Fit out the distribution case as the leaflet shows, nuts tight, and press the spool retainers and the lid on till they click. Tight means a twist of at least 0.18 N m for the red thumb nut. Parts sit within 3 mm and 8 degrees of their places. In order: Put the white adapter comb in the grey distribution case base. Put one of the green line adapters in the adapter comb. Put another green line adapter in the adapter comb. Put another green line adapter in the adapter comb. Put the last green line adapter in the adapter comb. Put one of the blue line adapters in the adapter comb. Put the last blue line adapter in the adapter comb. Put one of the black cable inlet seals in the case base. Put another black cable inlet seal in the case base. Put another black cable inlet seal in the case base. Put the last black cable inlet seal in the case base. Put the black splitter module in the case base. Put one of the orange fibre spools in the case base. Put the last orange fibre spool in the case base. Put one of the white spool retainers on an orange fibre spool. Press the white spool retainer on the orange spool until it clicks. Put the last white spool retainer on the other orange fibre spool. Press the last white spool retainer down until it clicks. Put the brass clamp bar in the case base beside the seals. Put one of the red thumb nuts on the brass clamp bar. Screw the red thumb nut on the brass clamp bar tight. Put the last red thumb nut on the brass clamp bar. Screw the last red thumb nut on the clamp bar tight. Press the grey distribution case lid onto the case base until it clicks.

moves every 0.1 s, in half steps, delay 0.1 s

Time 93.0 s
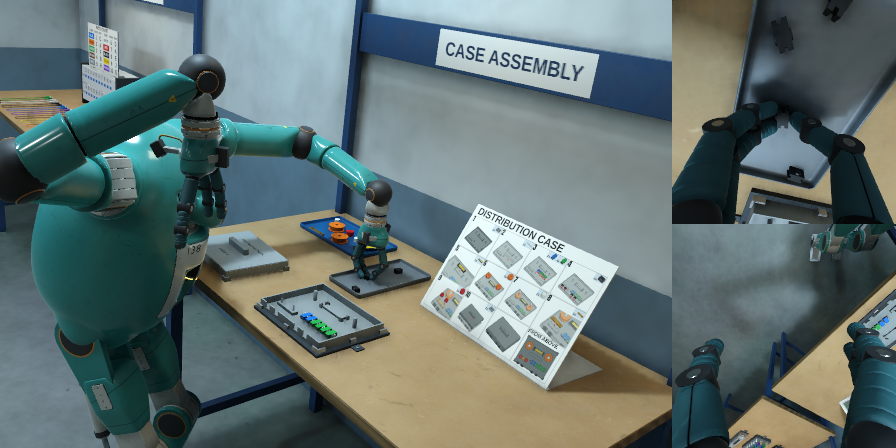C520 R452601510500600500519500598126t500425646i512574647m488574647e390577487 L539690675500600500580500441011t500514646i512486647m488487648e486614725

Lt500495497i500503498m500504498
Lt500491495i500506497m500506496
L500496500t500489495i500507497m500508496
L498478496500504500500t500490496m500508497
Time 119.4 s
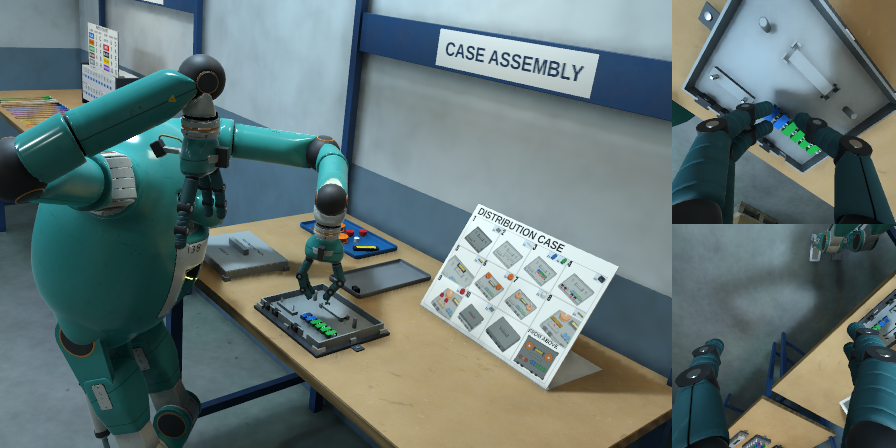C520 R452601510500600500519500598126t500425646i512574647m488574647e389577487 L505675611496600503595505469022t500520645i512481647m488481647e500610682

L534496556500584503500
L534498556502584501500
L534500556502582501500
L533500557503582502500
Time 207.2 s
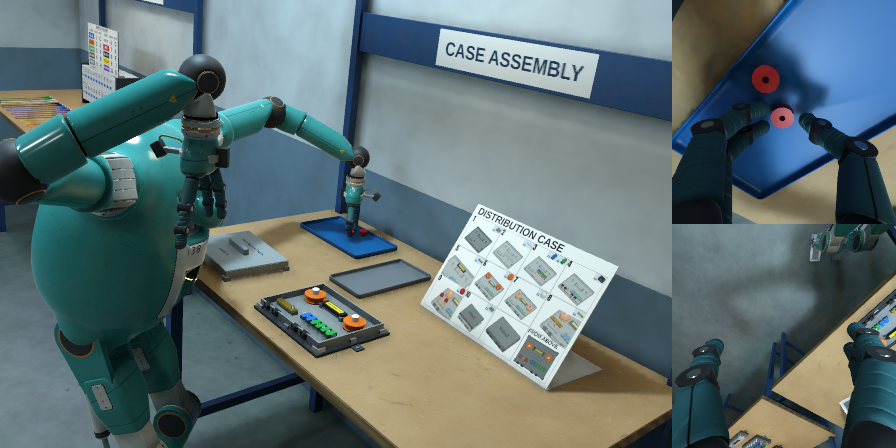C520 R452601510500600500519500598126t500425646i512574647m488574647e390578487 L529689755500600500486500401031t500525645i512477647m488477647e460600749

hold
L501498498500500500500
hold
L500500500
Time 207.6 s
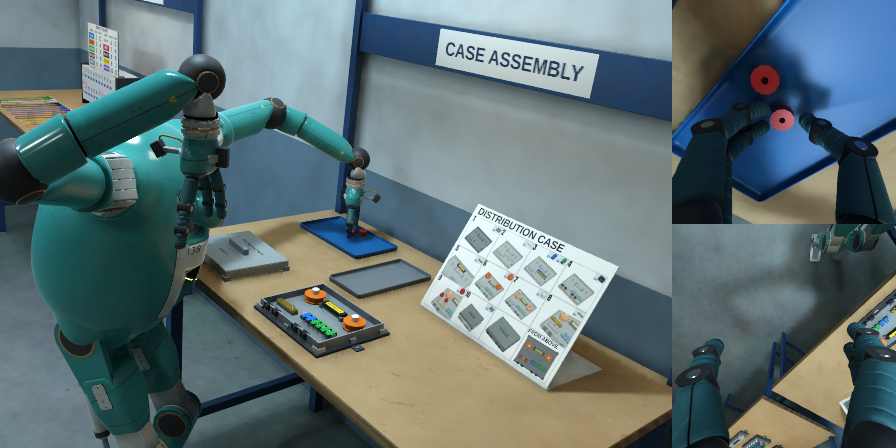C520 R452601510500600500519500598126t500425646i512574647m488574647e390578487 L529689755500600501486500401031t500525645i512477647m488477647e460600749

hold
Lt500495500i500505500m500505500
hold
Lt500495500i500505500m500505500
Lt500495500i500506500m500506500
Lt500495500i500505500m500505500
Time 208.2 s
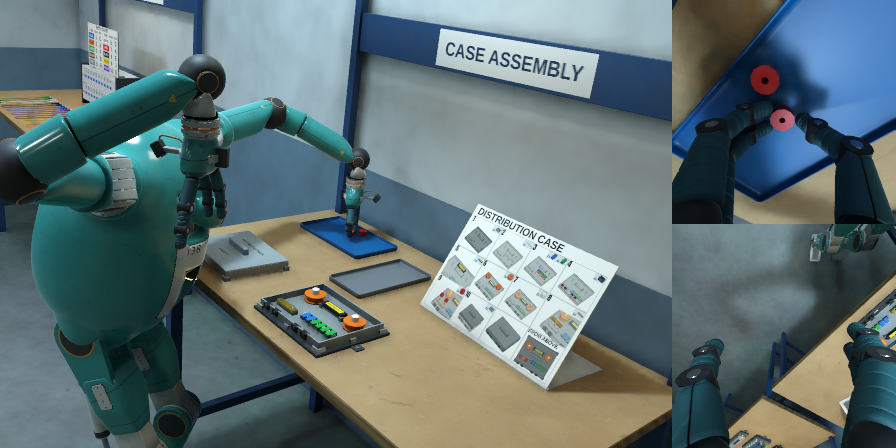C520 R452601510500600500519500598126t500425646i512574647m488574647e390578487 L529689755500600501486500401021t500520645i512481647m488482647e460600749

Lt500499500i500501500m500506500
Lt500498499i500502499m500502499
L500500500t500494498i500505498m500504498
Lm500503498
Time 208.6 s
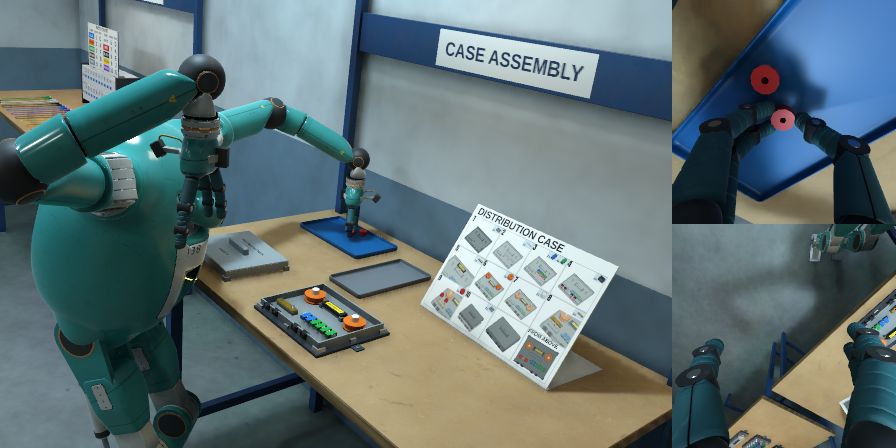C520 R452601510500600500519500598126t500425646i512574647m488574647e390578487 L528689755500600501486500401019t500519646i512483647m488484647e460600749

Lt500493498
L500488497500498500500m500504499
L497470493500496500500
L489458470500484500500
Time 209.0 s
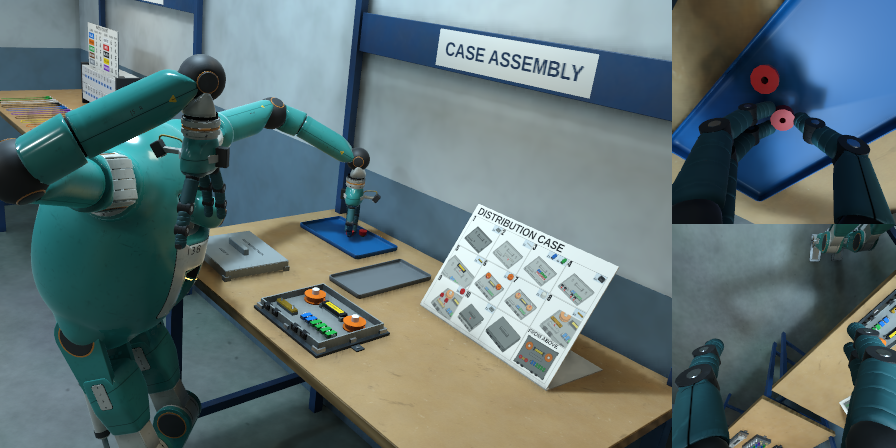C520 R452601510500600500519500598126t500425646i512574647m488574647e390578487 L528689754500600500487500401018t500518646i512483647m488484647e460600749

L476456432500462500500
L467462401500444500500
L461474388500436500500
L462482383498434499500t500493497i500506498m500505498
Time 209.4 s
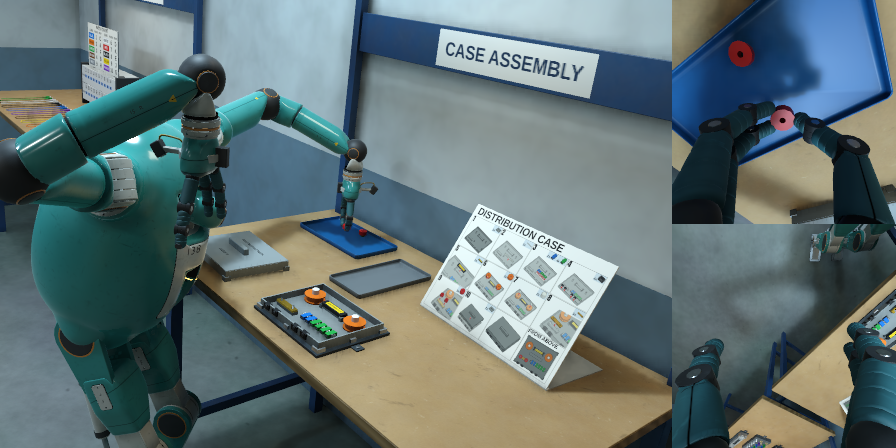C520 R452601510500600500519500598126t500425646i512574647m488574647e390578487 L523679738500600501518501402018t500518646i512483647m488484647e454592751

L461486380498432499500t500492497i500507498m500506498
L461490380499432502500
L460492379499430502500e525500488
L460494379498430499500
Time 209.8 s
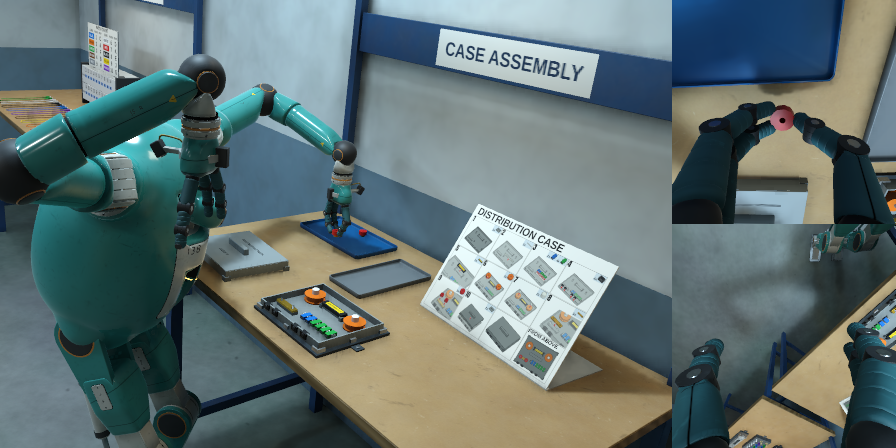C520 R452601510500600500519500598126t500425646i512574647m488574647e390577487 L514676712499600501563501422017t500518645i512483647m488484647e456591750

L460494382498430499500
L459498381499430502500
L461496380499430502500
L461498380499432502500e568522455
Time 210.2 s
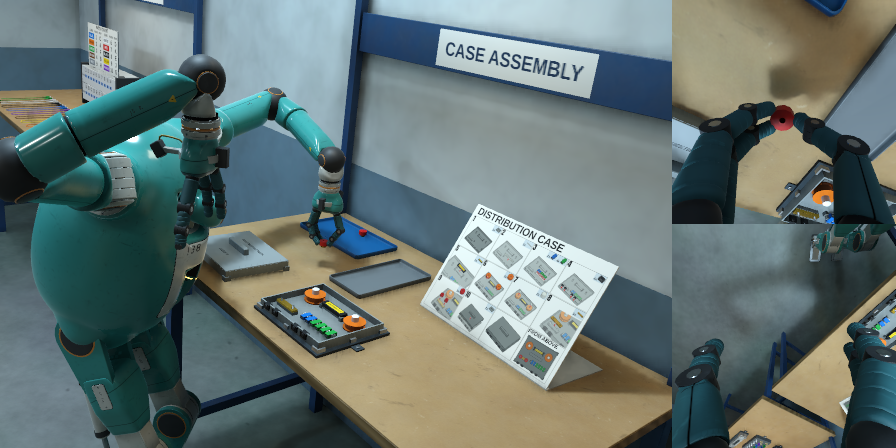C520 R452601510500600500519500598126t500425646i512574647m488574647e390577487 L505675687500600501593500463017t500518645i512483647m488484647e466595744

L460500379500432500500e574522442
L460502382500430500500e577526432
L459502381497430500500e575530421
L459506381499430502500e576532409
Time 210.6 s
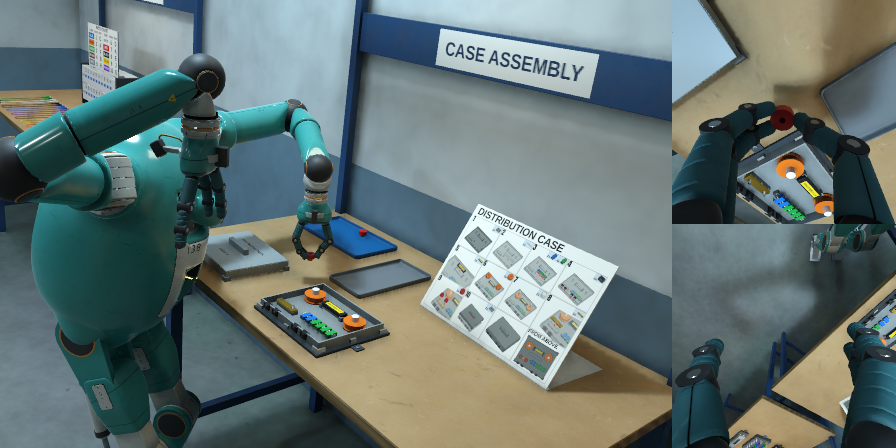C520 R452601510500600500519500598126t500425646i512574647m488574647e390577487 L496675661499600501599500513017t500518645i512483647m488484647e483601730

L461504380500432500500
L462508383500432500500
L464510387498436499500
L468514409497448500500
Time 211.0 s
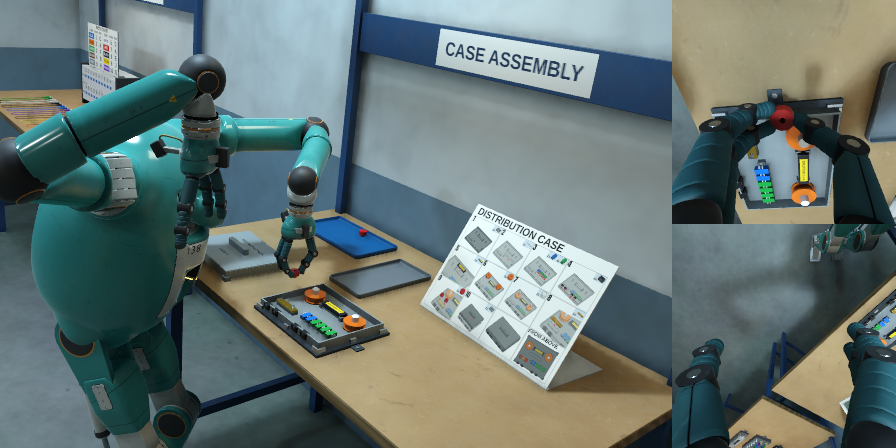C520 R452601510500600500519500598126t500425646i512574647m488574647e390577487 L487676635499600501581500559017t500518645i512483647m488484647e496608706

L479516439499462502500
L490514466500478500500
hold
hold
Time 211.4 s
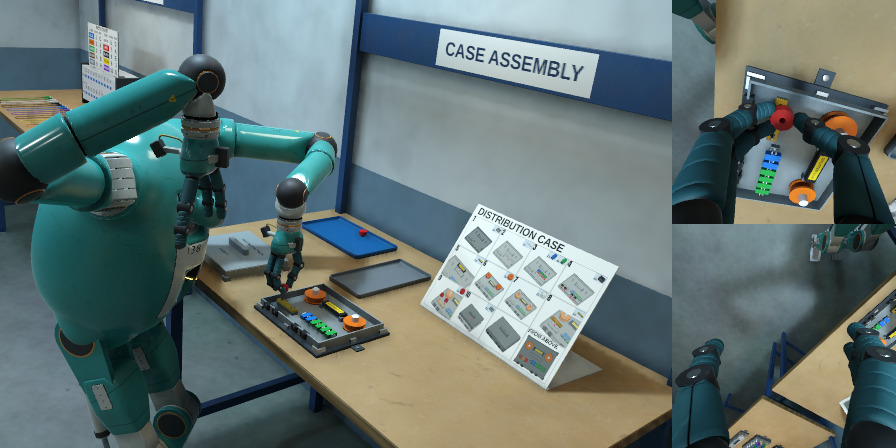C520 R452601510500600500519500598126t500425646i512574647m488574647e390577487 L483679623499600501564500577017t500518645i512483647m488484647e499612696

hold
L500500500
hold
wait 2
L500506500498500499500
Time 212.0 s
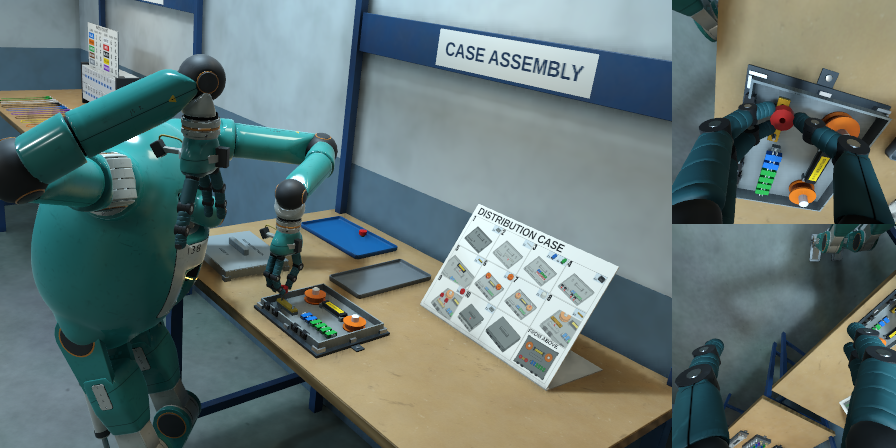C520 R452601510500600500519500598126t500425646i512574647m488574647e390577487 L483679623499600500564500577017t500518645i512483647m488484647e499612696

L500514500
L500518500
L500516500e500502497
hold
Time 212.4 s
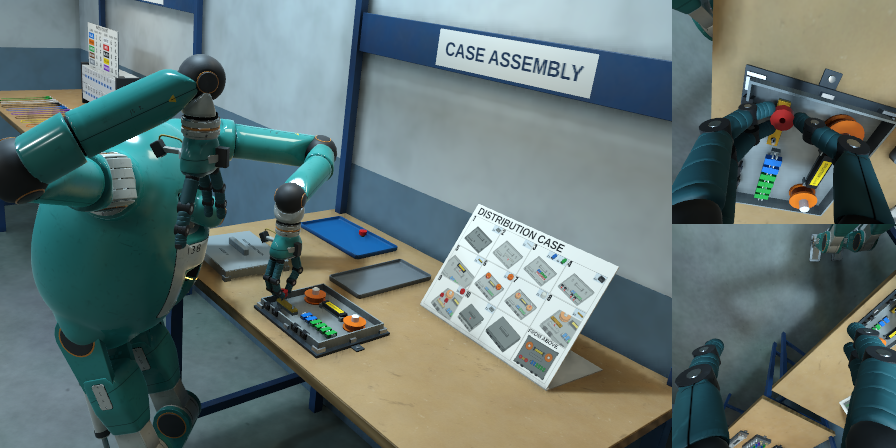C520 R452601510500600500519500598126t500425646i512574647m488574647e390577487 L483683623499600500564501577017t500518645i512483647m488484647e498613696

L500502500t500494498i500506498m500505498
hold
hold
L501500498500514500500
L501500498500536500500
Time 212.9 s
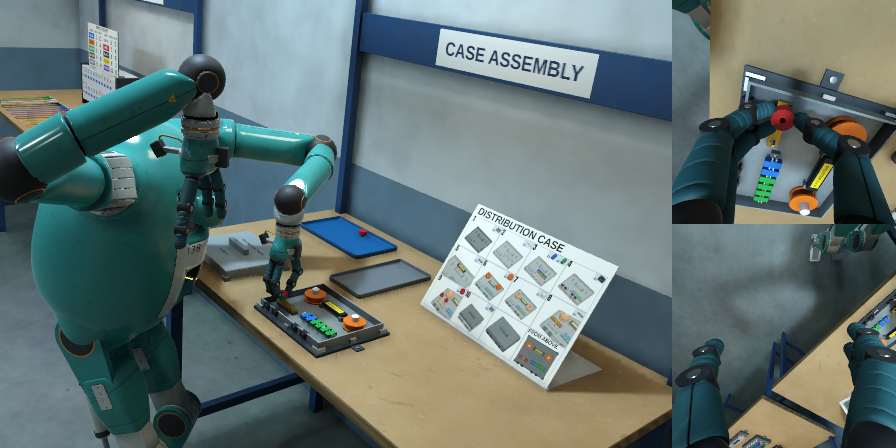C520 R452601510500600500519500598126t500425646i512574647m488574647e390577487 L483683623500600499565501576017t500518645i512483647m488485646e498613696

L501500498501566498500
L501500498501590498500
L501500498500600500500
L501500498500604500500e502484497
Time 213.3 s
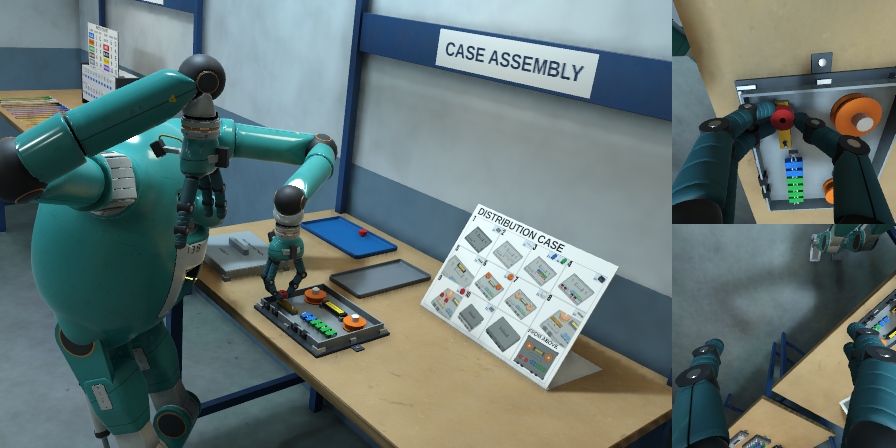C520 R452601510500600500519500598126t500425646i512574647m488574647e390577487 L483683623500600500595500532017t500518645i512483647m488485646e499612696

L501500498500604500500
L500500497500604500500
L500500497500604500500t500492497i500507498
L500500497500604500500
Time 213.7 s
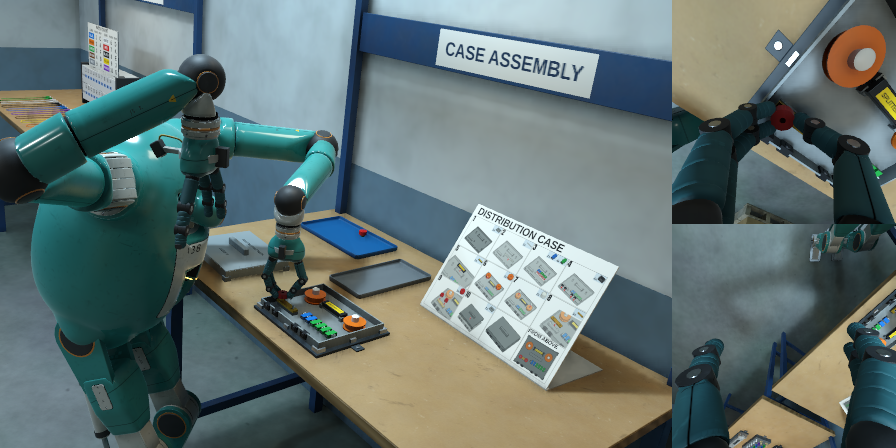C520 R452601510500600500519500598126t500425646i512574647m488574647e390577487 L483683622500600500590500457017t500518645i512483647m488485646e499609695

L500500497500604500500e500484493
L498500499500604500500
L498500499500604500500
L498500499500604500500
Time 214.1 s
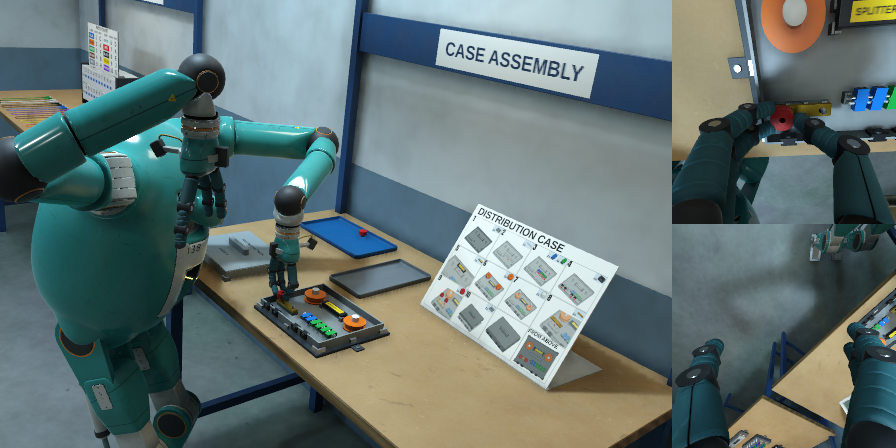C520 R452600510500600500519500598126t500425646i512574647m488574647e389577487 L483683622500600500542500409017t500518645i512483647m488484646e499607694

L498500499500604500500
L498500499500604500500e502486494
L497500500500604500500
L497500500500604500500
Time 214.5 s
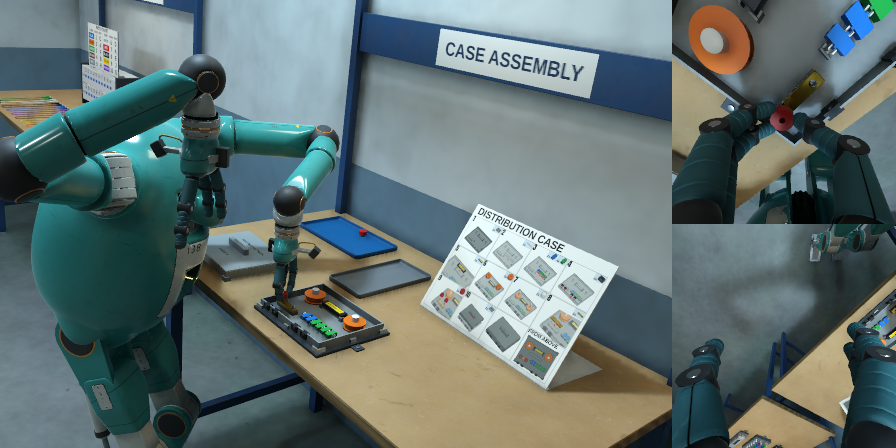C520 R452601510500600500519500598126t500425646i512574647m488574647e390577487 L483683622500600500458500409017t500517645i512483647m488484646e499604693

L499500502500606500500
L499500502500606500500
L499500502500604500500e500488497
L499500502500604500500
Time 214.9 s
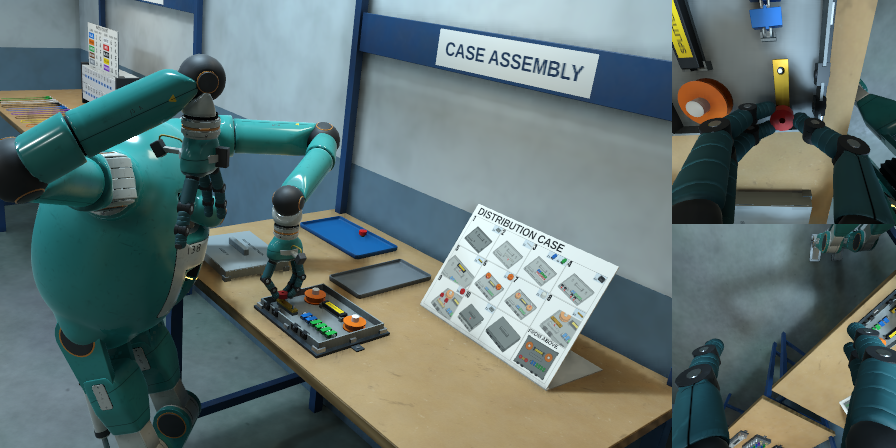C520 R452601510500600500519500598126t500425646i512574647m488574647e390577487 L483683623500600500406501465017t500517645i512483647m488484646e499603692

L499500502500604500500
L499500502502604501500
L500500500502604501500
L500500500500602500500e500488497
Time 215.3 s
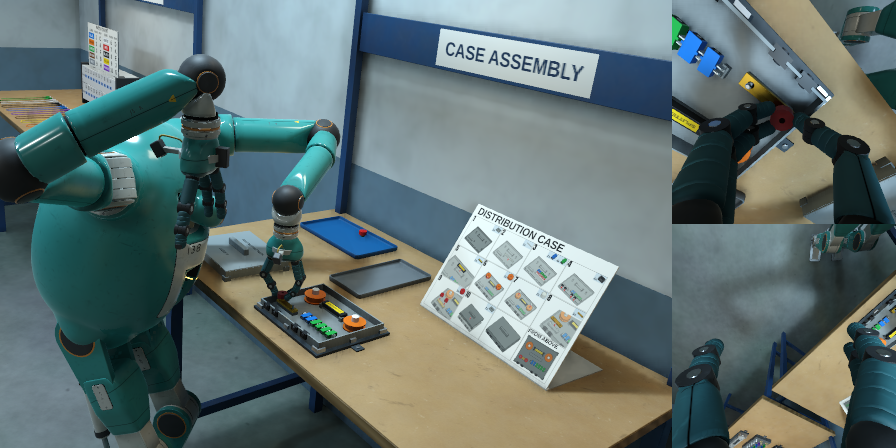C520 R452601510500600500519500598126t500425646i512574647m488574647e389577487 L483683623501600500405500532017t500517645i512483647m488484646e499602692

L502500501500604500500
L502500501500604500500
L502500501500604500500
L502500501500596500500
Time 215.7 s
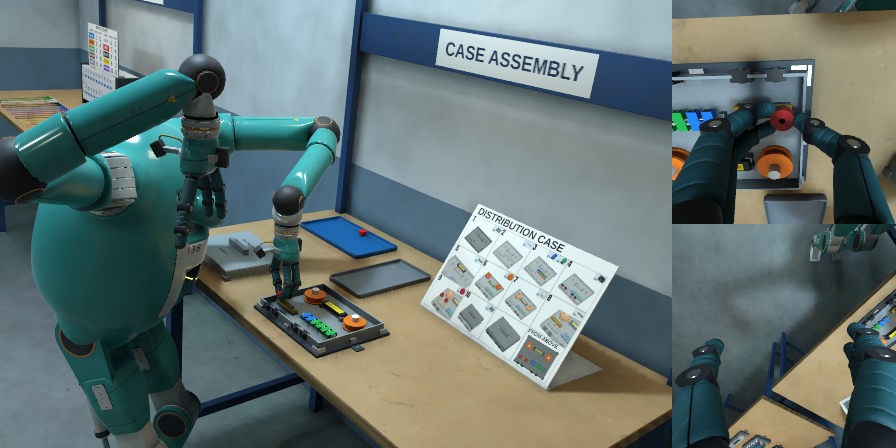C520 R452601510500600500519500598126t500425646i512574647m488574647e389577487 L483683623500600500455500589017t500517645i512483647m488484646e499600692

L500500500502562501500
L500500500
L500500500500504500500
hold
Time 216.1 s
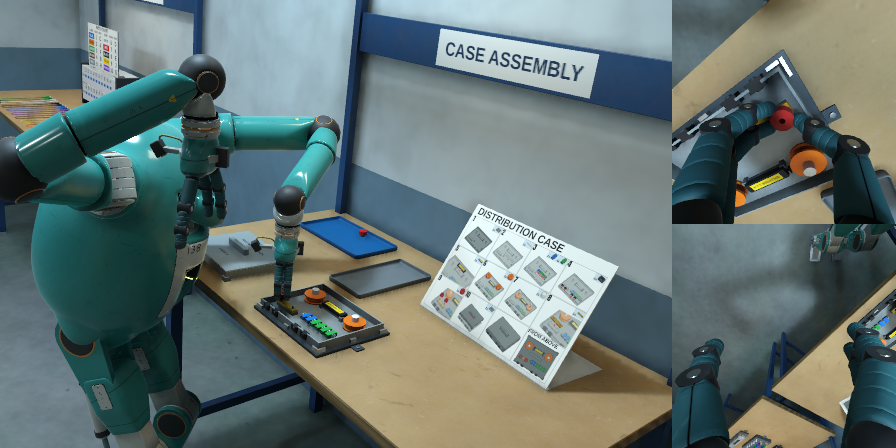C520 R452601510500600500519500598126t500425646i512574647m488574647e389577487 L483683623500600500500500600017t500517645i512483647m488484646e499599692

hold
L500498500500498500500t500495498i500505498m500504499
L500498500500494500500t500498500i500502500m500501500e501492496
L498498499500480500500t500501500i500499500m500499500
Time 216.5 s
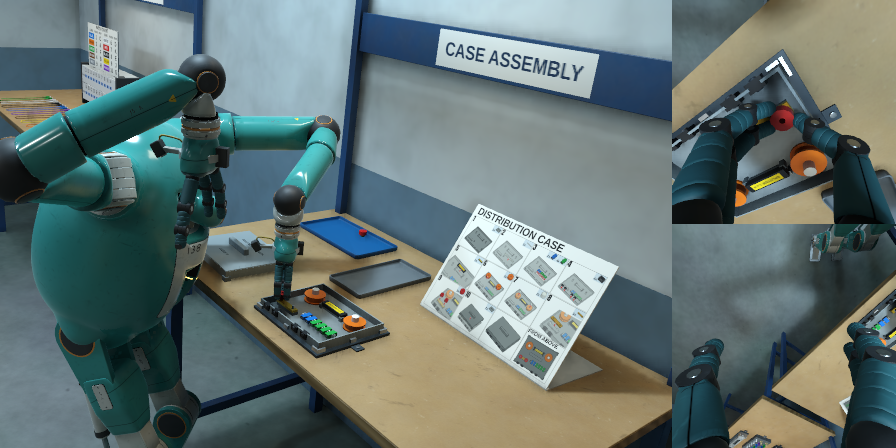C520 R452601510500600500519500598126t500425646i512574647m488574647e390577487 L483683623500600500499500600017t500518645i512483647m488484647e499599692

L498498499500464500500t500502500i500498500m500498500
L498500499500436500500t500503500i500496500m500497500
L498500499500410500500i500497500
L500500500500398500500
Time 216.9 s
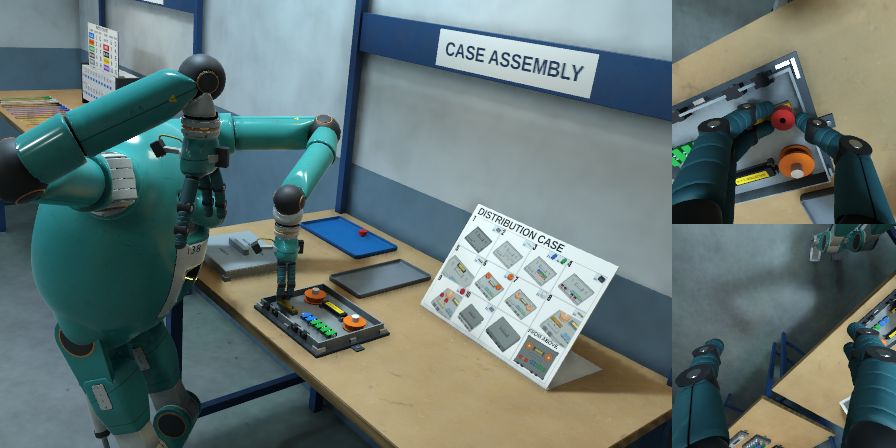C520 R452600510500600500519500598126t500425646i512574647m488574647e390577487 L483683623500600500471500596022t500520646i512481647m488482647e499599692

L500500500500396500500e500504500
L500500500500396500500m500499500
L500500497500394500500
L500500497500394500500
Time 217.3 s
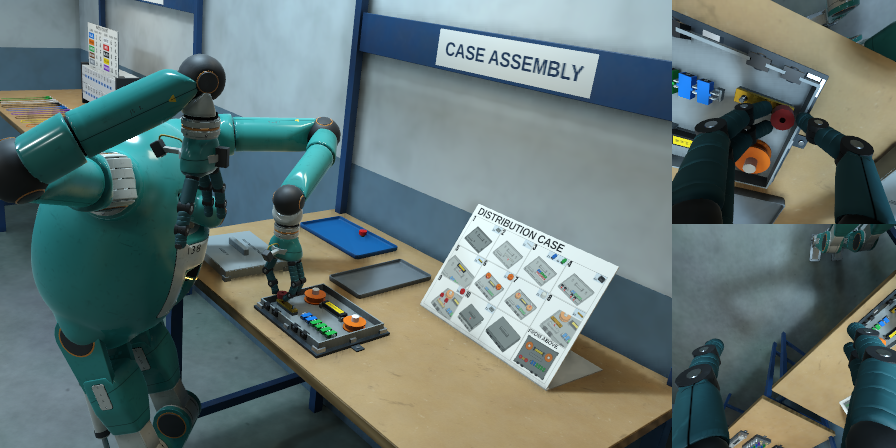C520 R452601510500600500519500598126t500425646i512574647m488574647e390577487 L483683623500600500408500540025t500521646i512479647m488480647e500601692

L500500497500396500500e500506500
L501500498500396500500
L500500500500396500500
L500502500500396500500
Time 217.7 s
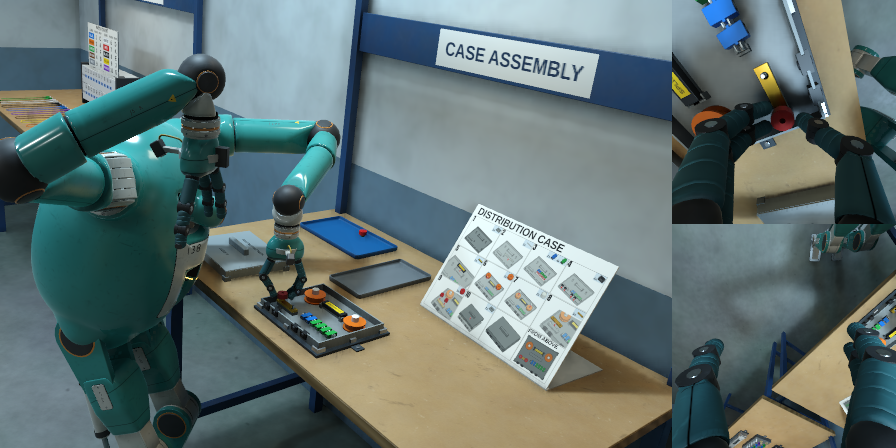C520 R452601510500600500519500598126t500425646i512574647m488574647e390577487 L483683622500600500407500464025t500521646i512479647m488480647e499603692

L500500500500396500500e500506500
L501500498500394500500
L501500498500394500500
L502500501500396500500
